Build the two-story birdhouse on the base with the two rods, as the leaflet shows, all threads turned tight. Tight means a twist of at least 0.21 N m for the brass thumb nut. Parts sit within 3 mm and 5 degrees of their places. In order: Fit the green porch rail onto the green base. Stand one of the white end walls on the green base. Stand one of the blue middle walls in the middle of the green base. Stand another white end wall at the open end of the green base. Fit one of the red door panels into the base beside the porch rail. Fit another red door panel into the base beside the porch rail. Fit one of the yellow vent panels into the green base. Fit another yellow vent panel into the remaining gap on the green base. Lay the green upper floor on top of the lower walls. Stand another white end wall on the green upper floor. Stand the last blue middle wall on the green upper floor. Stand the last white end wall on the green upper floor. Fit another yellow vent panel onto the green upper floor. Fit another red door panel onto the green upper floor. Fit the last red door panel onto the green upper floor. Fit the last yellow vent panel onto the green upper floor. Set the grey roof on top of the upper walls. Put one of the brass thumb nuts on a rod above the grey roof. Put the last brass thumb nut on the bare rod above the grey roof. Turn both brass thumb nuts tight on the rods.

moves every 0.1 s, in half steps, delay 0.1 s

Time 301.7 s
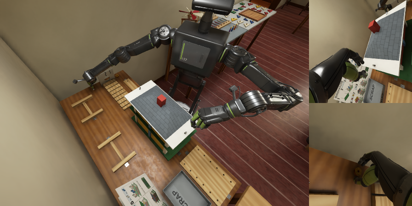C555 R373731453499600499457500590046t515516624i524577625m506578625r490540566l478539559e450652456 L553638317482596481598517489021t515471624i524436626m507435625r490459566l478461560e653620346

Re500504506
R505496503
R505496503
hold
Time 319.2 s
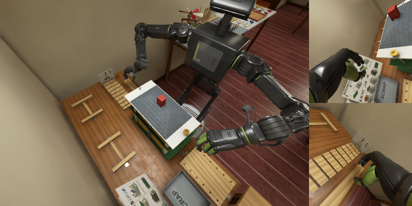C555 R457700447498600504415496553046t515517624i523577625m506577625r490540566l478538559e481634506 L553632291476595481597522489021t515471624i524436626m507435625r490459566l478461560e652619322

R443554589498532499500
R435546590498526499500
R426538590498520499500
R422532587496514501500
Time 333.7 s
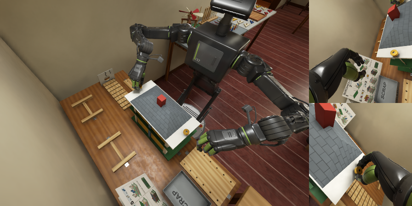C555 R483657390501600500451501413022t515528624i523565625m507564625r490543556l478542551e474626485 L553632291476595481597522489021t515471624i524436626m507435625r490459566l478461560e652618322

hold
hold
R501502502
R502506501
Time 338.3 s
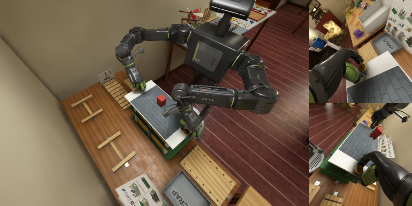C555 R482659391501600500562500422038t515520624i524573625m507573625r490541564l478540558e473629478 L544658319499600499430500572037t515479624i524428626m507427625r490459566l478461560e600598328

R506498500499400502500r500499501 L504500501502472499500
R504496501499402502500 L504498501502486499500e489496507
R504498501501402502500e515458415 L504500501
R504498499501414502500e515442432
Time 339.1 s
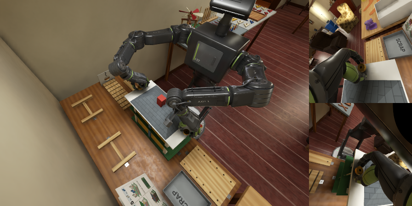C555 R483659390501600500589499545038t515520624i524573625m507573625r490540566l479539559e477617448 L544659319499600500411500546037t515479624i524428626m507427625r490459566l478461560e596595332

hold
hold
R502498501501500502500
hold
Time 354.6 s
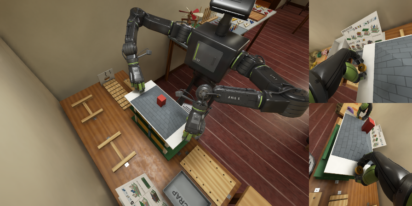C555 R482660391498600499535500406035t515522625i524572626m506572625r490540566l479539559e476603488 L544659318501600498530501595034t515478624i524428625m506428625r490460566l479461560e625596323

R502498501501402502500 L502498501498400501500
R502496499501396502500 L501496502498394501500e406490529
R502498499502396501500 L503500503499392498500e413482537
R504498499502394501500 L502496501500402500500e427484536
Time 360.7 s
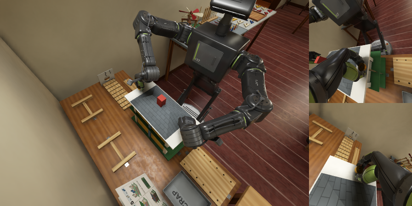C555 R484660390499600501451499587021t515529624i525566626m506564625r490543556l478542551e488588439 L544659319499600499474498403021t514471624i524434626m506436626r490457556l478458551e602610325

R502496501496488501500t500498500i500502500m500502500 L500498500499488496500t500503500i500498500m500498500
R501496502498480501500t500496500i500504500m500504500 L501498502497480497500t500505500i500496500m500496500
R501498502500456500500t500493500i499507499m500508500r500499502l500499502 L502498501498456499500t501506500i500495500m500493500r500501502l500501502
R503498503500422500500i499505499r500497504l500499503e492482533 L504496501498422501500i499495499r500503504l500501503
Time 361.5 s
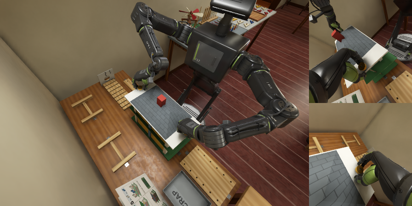C555 R484660390499600499402499520036t515522624i524573626m506572625r490540563l478540556e485583451 L544659318501600498557498418035t515478624i523427625m506428625r490460561l478460556e623610320

R499500504501404502500r500500502l501499503 L499498504501398502500
R501500502501414502500r500500502l500500502 L501498504501410502500r500500502e559462511
R499500502501422502500 L501500504498418501500r500500502l500500501
R499498502501426502500e483540575 L501498502500424500500r500500502
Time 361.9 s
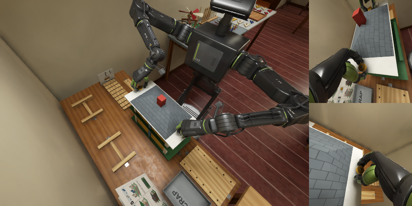C555 R484660390498600499412498453035t515522624i524572625m507572625r490540566l479539559e480585469 L544660318501600498597499477035t515478624i524428625m506428625r490460564l478460558e640604321

R499498502500430500500 L501498504501428502500r500500502l501500501
R501500504500434500500 L503500503500430500500e498474507
R501498502501432502500 L503498503500428500500e489500499
R501498502501430502500 L502498499500426500500l500501501e481522491
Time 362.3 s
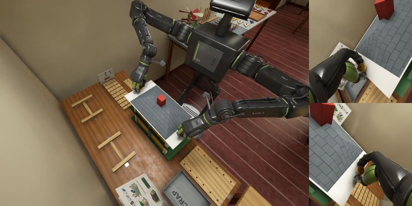C555 R484660391499600499442498418035t515522624i524572625m507572625r490540566l478539560e478593484 L544660318501600498597500523035t515478624i524428625m506428625r490460566l479460559e643596323

R501498502500428500500 L501498498498424501500e468522490
R500496500501428502500e494530516 L500498500498424501500
R498498501499430502500 L501498502500426500500
R499498502501430502500 L501496502500428500500
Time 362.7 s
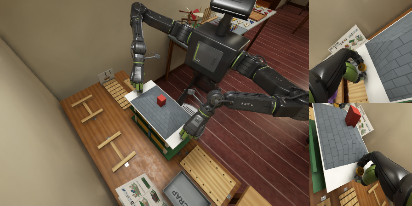C555 R484660390499600499492499400035t515522624i524572625m507572625r490540566l478539560e477597490 L545660318501600498570501572035t515478624i524428625m506428625r490460566l479461560e637599322

R501498502501426502500 L501498502500424500500
R502498501501422502500 L502498501500418500500e422482510
R502498501501416502500 L502500501500412500500e415478516
R502498499501406502500 L502498501500404500500
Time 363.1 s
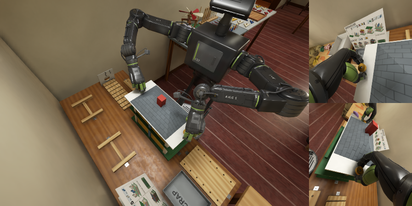C555 R483660390498600499551500414035t515522624i524572625m507572625r490540566l478539560e475604487 L544659318500600499512501599035t515478624i524428625m506428625r490460566l479461560e622596323

R502498499501398502500 L502498501500396500500e408492526
R502500499502394501500 L502500501500392500500e410482536
R504498499501394504500 L502496501498398501500e419482538
R504496501501394504500 L503494503498414501500e438490531
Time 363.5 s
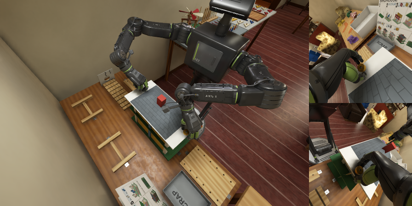C555 R483660390499600499596501473035t515522624i524572625m507572625r490540566l478539560e474608470 L544659318500600499439501579035t515478624i524428625m506428625r490460566l479461560e604593329

R504496501503402503500 L503496503500436500500e456498522
R504496501503418503500 L502498501500460500500
R504498501501438504500 L502498499500480500500e484502508
R502498501501460502500 L504498501500492500500
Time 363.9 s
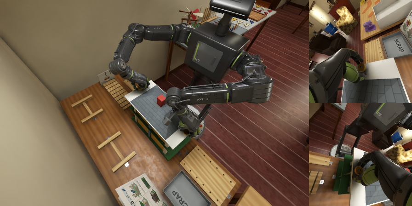C555 R483660390499600498592502539035t515522624i524572625m507572625r490540566l478539560e477608452 L544659319500600498412501547035t515478624i524428625m506428625r490460566l479461560e595591334

R501498502502480501500
R501498502501492502500
hold
R502498501500500500500
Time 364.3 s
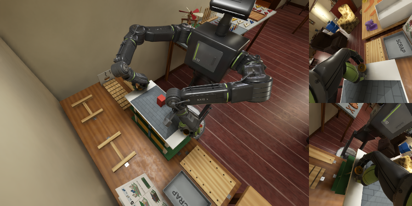C555 R483660390498600499586502552035t515522624i524572625m507572625r490540566l478539560e478608447 L544659319501600498411501545035t515478624i524428625m506428625r490460566l479461560e594591334

hold
Rt500510500i500490500m500491500 L502498501500502500500t500491500i500508500m500509500
R501498502504504499500t500512500i500488500m500489500 L501498502501504502500t500489500i500511500m500511500
R501498502506510498500t500512500i500488500m500489500 L501498502501508502500t500489500i500511500m500511500
R501498502502514499500t501504499i499499499m500501500 L502498501499514502500t501500500i500499500m500499500
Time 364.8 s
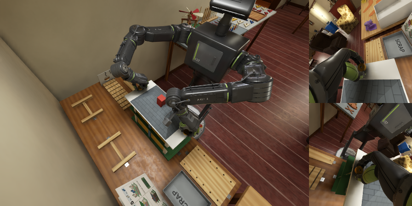C555 R483660390499600501587500550022t515528625i524565626m507565626r490540566l478539560e478609447 L544659319500600498412501547023t514473625i524434626m506434626r490460566l479461560e594591334

R501500502501532502500t502509497i498497498m499499498r500500497l501501498e494498518 L501498502498532501500t501494498i499500499m500501498r500500498l500499498
R501500502501566502500t503515495i498495497m499496497 L501500502500568500500t501488496i499502498m500503497r500500497l501500497e531480494
R501498502498592501500t502514496r500500497l501500497 L504500501500596500500t500488496i499504498m500505497l501499497
R503496503498604501500t502514496i499490498m500493498r500500497l500500498e479498592 L506498500500608500500t500487497i499506499m500508498r500500497l501499497
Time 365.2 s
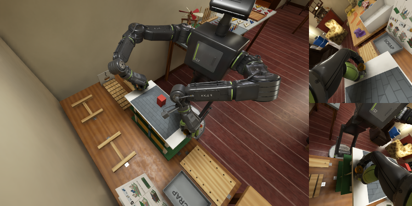C555 R483660390499600502597501525022t515529624i524566626m506565625r490540564l479540558e477608452 L544659319499600498428501570022t516471624i524434625m506434625r490460564l479461558e598588333

R505496503498606501500l500500498 L506498500499608498500t499487497r500500497
R505498503498606501500r500500497l500500498e492488597 L506498498500608500500l500500498e588496479
R505498503498604501500t504514496r500500497l501501498 L504500499500608500500t498487496r500500497l500500498
R505496503499602502500 L504500499498606501500l500500498e598518480
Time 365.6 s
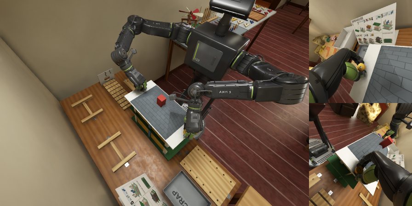C555 R483660390499600502581502442021t513529624i524565626m506564625r490540560l479540555e474607473 L544659319500600499511501599021t517471624i523435625m506435625r490460561l479460555e615585328

R504498501498598501500t504515496r500501497l500501498e511470565 L504500499498602501500
R506498500498586501500 L503500497500590500500t498487496r500499498l500499498
R506498500498576501500e514456523 L503498497500580500500
R506498500500572500500t505515496r500501499l500501498 L501498498501574502500
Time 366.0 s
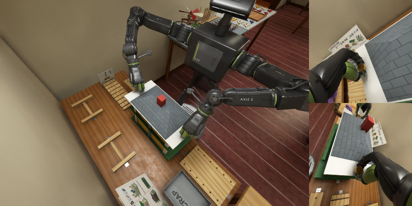C555 R483660390499600501532502405021t513529624i524565626m506564625r490541558l479541553e476601487 L544659319500600498569501573021t516471624i523435625m506435625r490460558l479460553e634589325

R509498502500568500500 L501498498502570501500r500499499l500499499
R509498502501568502500e503488495 L501498498500570500500
R506498500501568502500r499501499e495512487 L499496496500570500500e513546486
R506498500501568502500e488524476 L499496496501572502500i500503499r499499499
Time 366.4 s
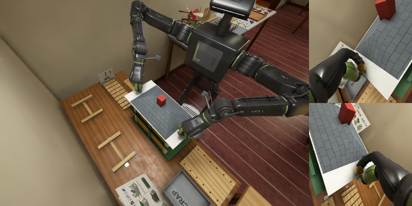C555 R483660391500600501474501403021t513529624i524565626m506565625r490542557l478542551e478595489 L544660319501600497598500520021t515472624i523436625m506435625r490458557l478458551e642595324

R506498500501568502500e488522464 L501496496501572502500
R506498500501574502500 L499496496500574500500
R506498500501582502500t506515496m500493497r500501500 L499496498500584500500t496486496m500505498r500499499
R506498500501588502500 L499496498500592500500
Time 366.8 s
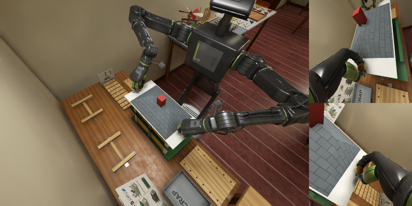C555 R483660391500600501428500431021t514529624i524566626m506565625r490542556l478542551e476598482 L544660319501600497594499465021t517472624i524436625m506436625r490458556l478458551e641604321

R504498499501594502500e513472401 L498496499500600500500
R504496499502602501500 L498496499500606500500
R504496499502604501500 L496496499502608499500e385510510
R504496499502606501500e528488404 L496496501501608498500
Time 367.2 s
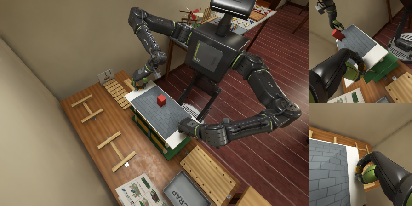C555 R483660391500600501400500496021t515529624i524566626m506565625r490543556l478542551e478593463 L544660318499600497544498410021t517471624i524435625m506434625r490457556l478458551e625611320

R502496499501606502500e539474411 L497496503499594498500t495488496i499506498m500508497
R502496499501602502500e546466422 L497496505499574498500
R502494499501590502500e541472437 L497496505499550498500
R502494499501572502500 L497494505499530498500
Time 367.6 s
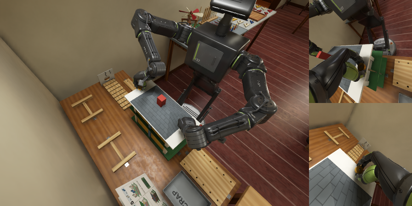C555 R483660390499600501425499566021t515529624i524566626m506565625r490543556l478542551e485589445 L544660318499600498483498402021t516471624i524435625m507434625r490457556l478458551e606611324

R500494500500548500500e514500474 L497494505500514500500
R501496502500528500500 L497494505500504500500
hold
R501496502500504500500
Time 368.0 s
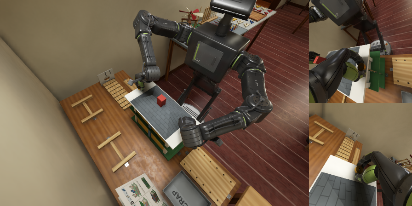C555 R484660390499600501450499587021t516529624i524566626m506564625r490543556l478542551e488587439 L544660318499600498474498404021t515471624i524435625m507434625r490457556l478458551e602611325

hold
hold
R501496502498496501500t501508498i499494498m500496499e504492499 L497496503499496498500t498494498i499503499m499505498
R501496504496492501500t500501500i500499500m500499500 L496496501499492498500t500499500i500501500m500501500
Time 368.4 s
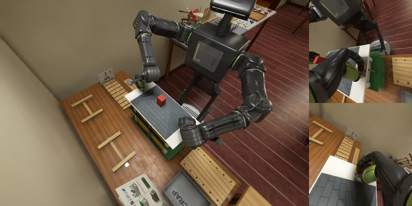C555 R484660390499600501450499587021t516529624i524566626m506564625r490543556l478542551e488588439 L544660318500600498474498404021t515471624i524435625m507434625r490457556l478458551e602611325

R501496504498484501500t500498500i500502500m500502500 L497496503499486498500t500502500i500498500m500498500
R501496504500474500500t500496500i500504500m500504500 L497496503500472500500t500504500i500497500m500497500
R501498502500444500500t500493500i500507500m500508500r500499502l500499501 L499498502500440500500t500505500i500496500m500496500
R501500502500412500500t499494500i499505499m500506500r500497503l500498504 L501498502500408500500t500504500m500497500e583498476
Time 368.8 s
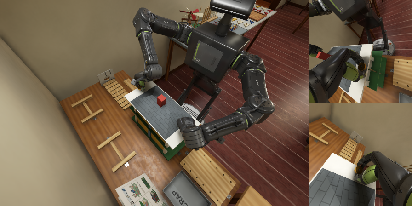C555 R483660390499600499436500577027t516526625i524569626m506567625r490543556l478542551e488586441 L543660318500600498491498400028t515473624i525430625m507430626r490457556l478458551e604611324

R503498503501398502500t499497500i499502499m500503500r500499503l501497504 L505496503500394500500
R503498505501396502500r500499506l501499505e481486569 L505494503500390500500i500501500r500500501
R503498505500396500500i500499500 L503496503501390502500t500501500i499500500r500501502l500500503e604486495
R501498504500398500500l500500503 L501498504501392502500t500502501i499499500r500502506l501502505
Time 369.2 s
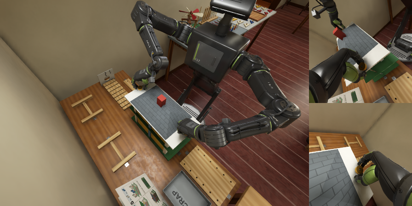C555 R484660390499600500401499512036t515522625i523573625m506572625r490541562l479539556e485582453 L544660318501600498563498423032t515476624i525430625m507428626r490457556l478458551e624610320

R499500502500408500500r500500502e477516585 L499498504501402502500r500501504l501502506e569466509
R499500502501418502500r500500502l500500502 L499498504501414502500r500501506l500501503
R499498502499424502500e475544579 L501498502501420502500r500501505l500500502
R501498504500430500500 L503498503500424500500m499500500r500502503l500500502
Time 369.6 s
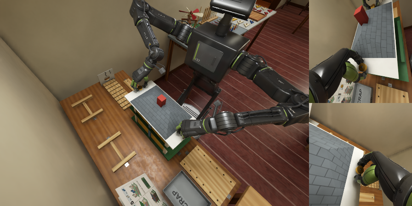C555 R484660391498600500415499447035t515522625i524572625m506572625r490541565l478539559e481585471 L544660318501600498598499482035t515478625i524428625m507428626r490459563l478460557e640603321

R499500502500432500500r500500501 L501498504500428500500r500500502
R501500502500432500500 L501500504500430500500r500500501e493484504
R501498502500432500500 L502498501500428500500l500501501e488512495
R501498502501430502500 L502498499500426500500e479528489
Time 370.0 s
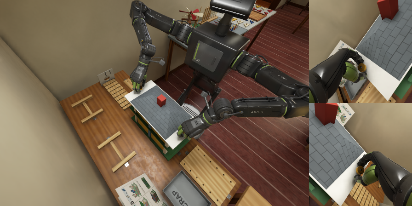C555 R484660391499600500452500412035t515522625i524572625m506572625r490541566l478539559e478593485 L544660318501600498594499535035t515478625i524428625m506428626r490460566l478460559e642596323

R498498501499428502500 L501498498501424502500l501501501
R498498501499430502500 L500498500500424500500
R499496502501430502500 L501496502498426501500
R501498502501428502500 L501498504498426501500
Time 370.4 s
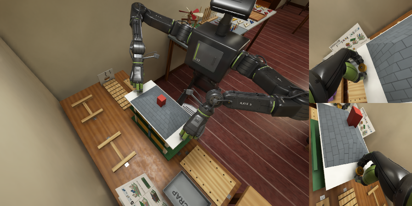C555 R483660390499600499503499400035t515522625i524572625m506572625r490541566l478539559e477597490 L544659318501600499561500579035t515478625i524428625m506428626r490460566l479461560e635599322

R501498502500424500500 L503498503500422500500
R502498501501420502500 L502498501500418500500e419482513
R502498501501412502500 L502500501500410500500e411476521
R502498501501402502500 L502498501500398500500
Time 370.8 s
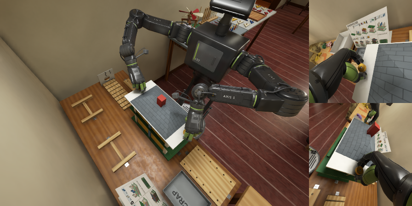C555 R483660391498600500557501418035t515522625i524572625m506572625r490541566l478539559e475604485 L544659318500600498506502600035t515478625i524428625m506428626r490460566l479461560e621596323

R502498499501396502500 L501496502500392500500e406492529
R501498498502394501500 L501498502499392498500e411478540
R504498499502396501500 L502496501500404500500e429484535
R504498501501396502500 L502496501500424500500e449496526
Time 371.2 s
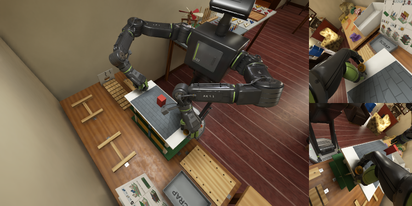C555 R483660390499600499598501481035t515522625i524572625m506572625r490541566l478539559e474608468 L544659319501600498433502574035t515478625i524428625m506428626r490460566l479461560e601592330

R504496501501406502500 L504498501500446500500
R504496501503426503500 L504498501498468501500
R502498501503448503500 L504498501500486500500
R502498501501468502500 L502498501500496500500
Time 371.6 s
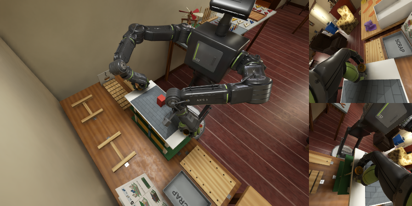C555 R483660390499600499591501542035t515522625i524572625m506572625r490541566l478539559e477609451 L544659318501600498411502546035t515478625i524428625m506428626r490460566l479461560e594592334

R502498501501484502500e508494483
hold
R501498502500500500500
hold
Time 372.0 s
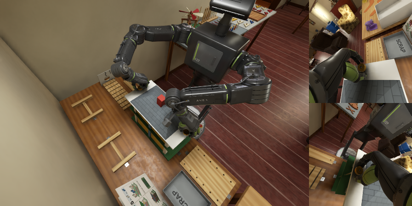C555 R483660390499600499586501552035t515522625i524572625m506572625r490541566l478539559e478608447 L544659319501600498411502545035t515478625i524428625m506428626r490460566l479461560e594593334

Rt500503500i500497500m500497500 Lt500496500i500502500m500503500
R502498499502502499500t500513500i500488500m500488500 L502498501501502502500t500487500i500512500m500513500
R502496499504506499500i500488500m500488500 L503498503499506502500
R502496499502512499500t500503499i500498499m500498499 L503498503499512502500t500497499i500508500m500506499
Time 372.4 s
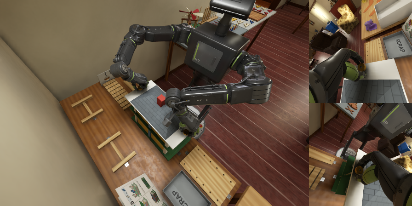C555 R483660390500600500586500551023t515528625i524566626m506566626r490541566l478539559e479608447 L544659319500600498411501546023t515473625i524434626m506434626r490460566l479461560e594592334

R502498499501518502500t501506497i499498498m500499497r500500499l501500499 L502498501501518502500t500494498i499502499
R502500501501544502500t501512496i499496498m500496497r500500497l501500497 L502500501500546500500t500488496i499504498m500504497r500500498l500500498e520484497
R501498502500578500500t502514496i499494498m500494498 L502500501500582500500t500482495i499506497m500507497r500500497
R501496504498600501500i499493498r500500497e478494580 L502498501500602500500i499507498l501500497
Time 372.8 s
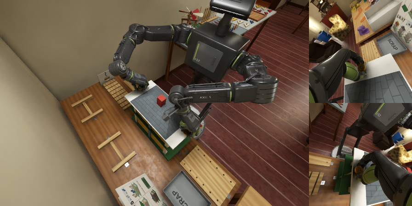C555 R483660390499600502596501527022t515529624i524566625m507565624r490541564l479540557e477608450 L544659319500600498427501568022t516472625i524435626m506436626r490460565l479461559e597590333

R503498503498606501500i499492498r500500497l501500498 L504498499498608501500r500500497
R503496503498604501500l501501498 L504498499498608501500r500500497l501499497e581490479
R505496503499604502500t503514496r500500497l500500498 L502498499500608500500r500500497
R505498503499604502500l500500498e503482588 L502498499500606500500e594512479
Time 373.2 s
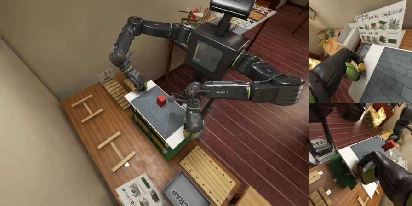C555 R483660390499600502587502451021t514529624i524566625m507565625r490540561l479540555e474607469 L544659319499600498499502600021t515472625i524435626m506436626r490460561l479460555e613586328

R505498503498602501500r500501497l500500498 L502498499500604500500t501485496r500500497l500500498
R507496502498592499500e513464557 L502498499498596501500t501488497i499505499m500505498l500500498e584524488
R506498500498578501500t504514496r500501498l500501498 L500498500498582501500r500499497l500500498
R508498500500572500500 L500498500500576500500t501487496i499506498l500499498
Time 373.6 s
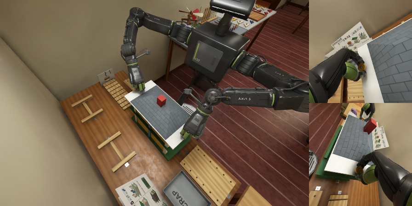C555 R482660390499600501540502409021t514529624i524565625m507565625r490541558l479540553e475602486 L544659318500600498561502579022t515472625i524435626m506436626r490460559l479460553e633590325

R508498500500568500500r500501498 L500498500500572500500t500488497i499505498
R508498500500566500500e508476498 L500498500500570500500r499499499
R508498500501566502500e500496492 L500496500501568502500t501486497l500499499
R506498500501566502500e492516486 L500496500499568502500t501484496i499506499m500505498r500498499
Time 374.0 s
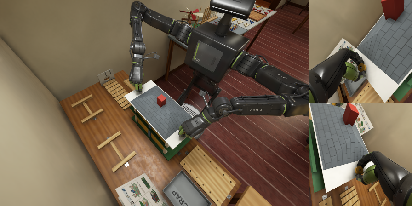C555 R482660391500600501483501401021t513528624i524565625m507565625r490542556l478541551e478595489 L544660318500600498595500530022t515473625i523436625m506437625r490459557l479459551e642595324

R506498500501566502500t507515496m499495498r499501500l500501500e488526472 L500496500499570502500t501482495m500506498
R506498500501568502500e490518461 L500496500500570500500
R506498500501570502500 L498496501500574500500t499483495i499507498m500505498
R506496498501580502500 L498496501500584500500r499499500
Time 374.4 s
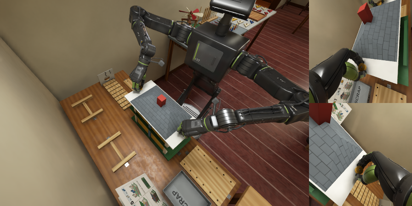C555 R483660391500600501437501422021t515529624i524566625m506565625r490543556l478542551e476599485 L544660318500600498598500479021t517472625i523435626m506437625r490457556l478458551e642602322

R506496498501590502500 L500496500500594500500
R503496497501596502500e512476397 L499496502499602498500e414522494
R503496497502600501500e523466392 L499496502498608499500
R503496497502604501500 L499496502499610498500
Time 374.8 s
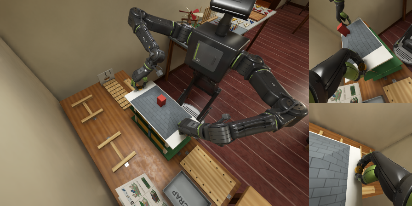C555 R483660391500600501402500479021t515529624i524566625m506565625r490543556l478542551e476596468 L544660318500600498561498420021t517472624i524434626m506437625r490457556l478458551e630609320

R502496499502606501500e532482403 L499496504499608498500t497485496
R502496499502606501500t504513497i498492498e541470413 L499496504499594498500
R502496499501604504500e544470422 L501496504499574498500
R502494499501588504500e538478440 L501496504499548498500i499510497m500507497
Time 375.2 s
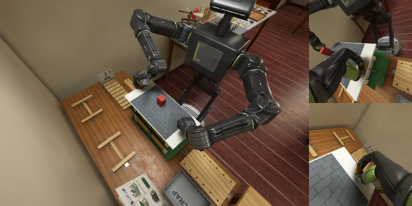C555 R484660390500600501416500554021t516529624i524566625m506565624r490543556l478542551e483590448 L544660318498600498492498400021t517470624i524433626m506436626r490457556l478458551e609611323

R500494500501570502500 L501496504499530496500
R500494500500546500500t502513496i499491498e512502474
R501496502502526499500 L501494504498504499500
R501496502502512499500
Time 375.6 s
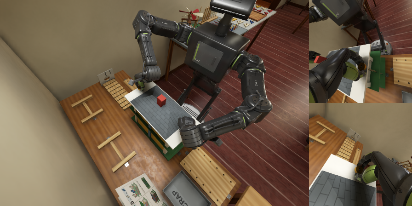C555 R484660390500600501448499585021t516529624i524567626m506565625r490543556l478542551e488588440 L544660319499600499474498403021t515470624i524434626m506435626r490457556l478458551e602611325

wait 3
R499496502
R497494503
hold
Rt501513496m501496499
